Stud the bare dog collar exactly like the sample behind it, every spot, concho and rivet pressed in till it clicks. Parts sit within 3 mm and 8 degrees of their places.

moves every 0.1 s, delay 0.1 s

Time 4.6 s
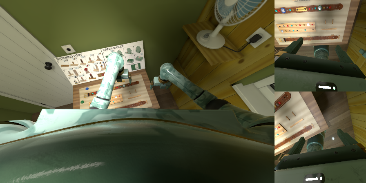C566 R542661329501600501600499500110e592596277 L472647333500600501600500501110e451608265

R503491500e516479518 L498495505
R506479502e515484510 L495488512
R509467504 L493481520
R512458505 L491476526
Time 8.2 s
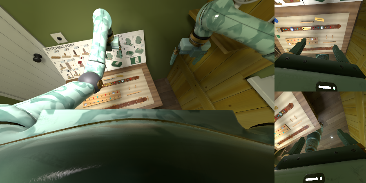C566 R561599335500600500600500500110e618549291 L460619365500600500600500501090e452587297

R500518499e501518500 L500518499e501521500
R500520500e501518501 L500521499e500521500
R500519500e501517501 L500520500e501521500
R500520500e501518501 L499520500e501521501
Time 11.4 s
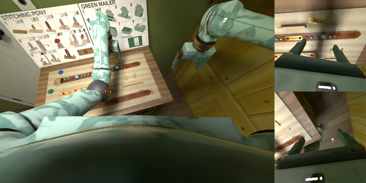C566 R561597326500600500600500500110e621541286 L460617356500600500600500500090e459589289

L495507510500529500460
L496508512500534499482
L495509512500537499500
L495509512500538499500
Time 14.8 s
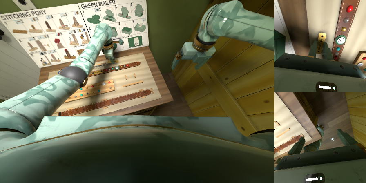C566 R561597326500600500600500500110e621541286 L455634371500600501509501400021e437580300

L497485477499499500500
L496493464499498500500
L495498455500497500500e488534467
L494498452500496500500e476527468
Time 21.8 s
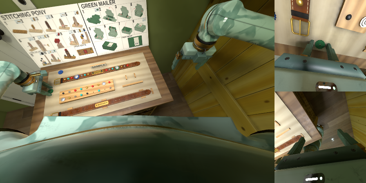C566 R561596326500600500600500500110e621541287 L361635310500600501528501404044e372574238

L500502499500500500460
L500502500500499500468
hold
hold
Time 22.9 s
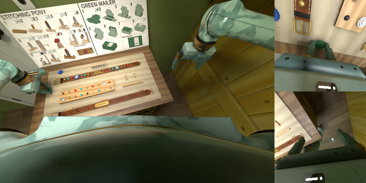C566 R561596326500600500600500500110e621541286 L362631310500600501529501404031e371570237

L523485497e497493497
L537494496e499497497
L546498495499499500500e499499498
L550498495500498499500e500501501
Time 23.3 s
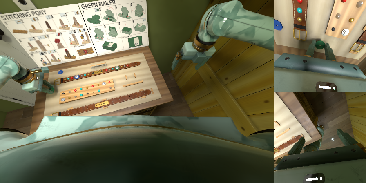C566 R561597326500600500600500500110e621541287 L376627309499600501529501404031e370569236

L553498495500498499500e501503504
L554498495e503505509
L553499495500499499500e505508512
L553499495500499499500e508512515
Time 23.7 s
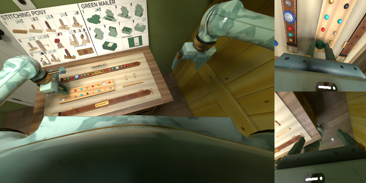C566 R561597326500600500600500500110e621541287 L398627307499600501531501405031e371571239

L553499495500499499500e511516518
L553500495500498500500e514519520
L553500495e517521522
L553500496500499499500e520522524
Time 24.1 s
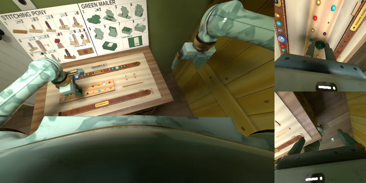C566 R561597326500600500600500500110e621541287 L421627304499600500534501406031e377579247

L553501495500499499500e523522526
L553501495e525521528
L553500495500498500500e528520528
L552501494e531517528
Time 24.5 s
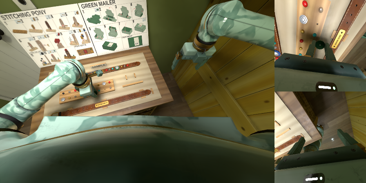C566 R561597326500600500600500500110e621541287 L443627302499600500535500406031e387588259

L553501494500498499500e533515528
L553502494e536514528
L554502494500499499500e536508532
L552502495500499500500e535502533
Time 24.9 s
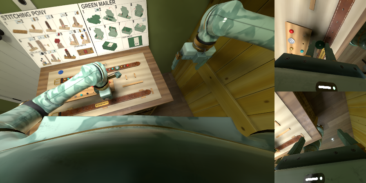C566 R561597326500600500600500500110e621541287 L466629300500600500537500407031e402593272

L545501495e533502525
L535501496500499499500
L520500497
L507499499500499499500
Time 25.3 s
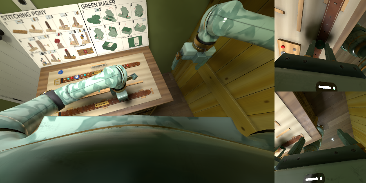C566 R561597326500600500600500500110e621541287 L480629299499600500538500408031e412594280

hold
hold
L500508500500495500500
L501515500500491500500
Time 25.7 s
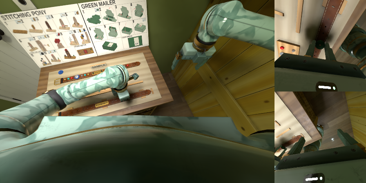C566 R561597326500600500600500500110e621541287 L481630299500600500541500409031e414594280

L501514500500493500500
L500509500
L500505500
L500503499
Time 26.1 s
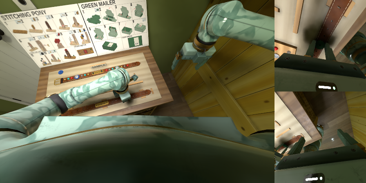C566 R561597326500600500600500500110e621541287 L481635299500600500547500412031e415597276

hold
hold
hold
L500500500500500500512
hold
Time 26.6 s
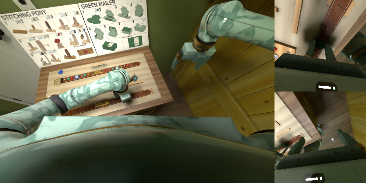C566 R561597326500600500600500500110e621541287 L481635299500600500547500412031e415597276

hold
hold
L500497500
L500491500
L495486502e496494508
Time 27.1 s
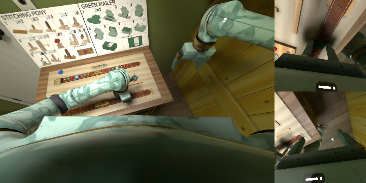C566 R561597326500600500600500500110e621541287 L481635299500600500547500412043e415596278

L488485505e489492506
L477488509e481490501
L466493513500501500500e474490493
L457497517500502500500e469491486
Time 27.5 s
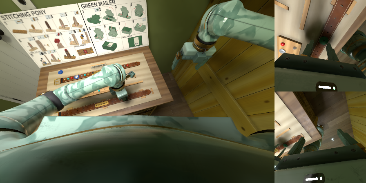C566 R561597326500600500600500500110e621541286 L474629302500600500547500412043e407592277

L452498520500503500500e468491483
L451498520e470490483
L450498520500502501500e473489483
L449498521500503501500e475488484
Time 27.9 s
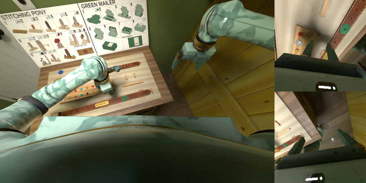C566 R561596326500600500600500500110e621541286 L454628310501600500544500410043e394588270

L450498521500503500500e479488486
L450498521500502500500e481488487
L450498521500502501500e484489489
L449498521500503501500e487490491
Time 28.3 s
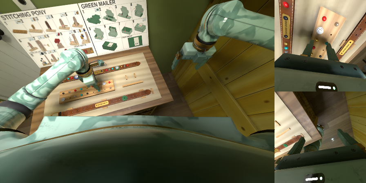C566 R561597326500600500600500500110e621541286 L433627319501600500540499408043e386583264

L450498520500503500500e489491493
L451499520500503500500e491493495
L450499520e494494499
L450499521501502501500
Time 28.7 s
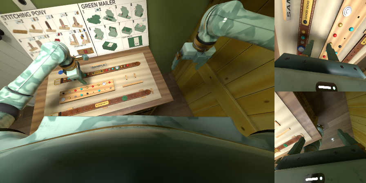C566 R561597326500600500600500500110e621541287 L411626328501600499536499407043e382580262

L450499521501503501500
L451499521500503501500
L450499521500503501500
L450499522501503500500
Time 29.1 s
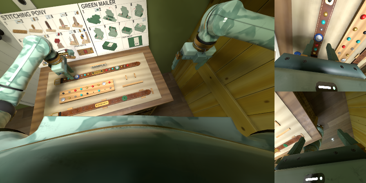C566 R561596326500600500600500500110e621541287 L392626335500600499533499406043e381578265

L452500521501503500500
L456500519500502501500
L463500517500502501500
L474499512
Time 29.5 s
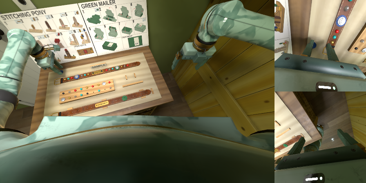C566 R561596326500600500600500500110e621541287 L371626344501600499530499405043e384574273

L489499506
hold
hold
hold
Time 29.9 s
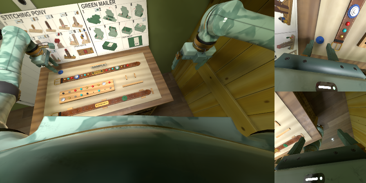C566 R561597326500600500600500500110e621541287 L364626347501600500529500404043e386572278

hold
L499512499
L498522498
L498523499501500501500
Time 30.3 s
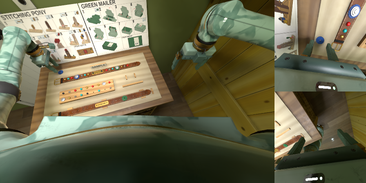C566 R561597326500600500600500500110e621541287 L364629347500600500529500404043e387573278

L499516500
L500510500
L501506499
hold
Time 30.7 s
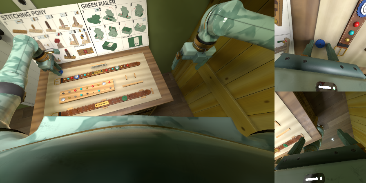C566 R561597326500600500600500500110e621541287 L364636347499600501529501404043e388574278

hold
hold
L500501499500501500460
L500501499500501500460
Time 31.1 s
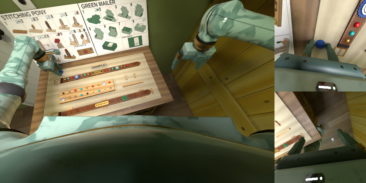C566 R561597326500600500600500500110e621541287 L364636347499600501529501404043e388575278

L500501500500500500469
hold
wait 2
L500494500
L500485499
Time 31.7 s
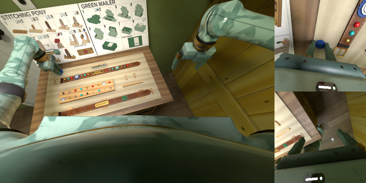C566 R561597326500600500600500500110e621541287 L364635347499600501528501404031e388575278

L501478496
L505478492
L513485481500499500500
L521495470500498499500e485509464
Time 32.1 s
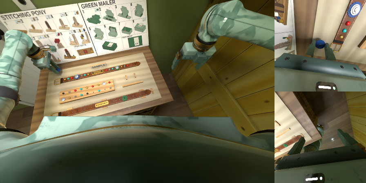C566 R561597326500600500600500500110e621541287 L366627345499600502528502404031e384574275

L526498462499497499500
L529498458499496499500
L531499456499497499500
L531500456499497499500
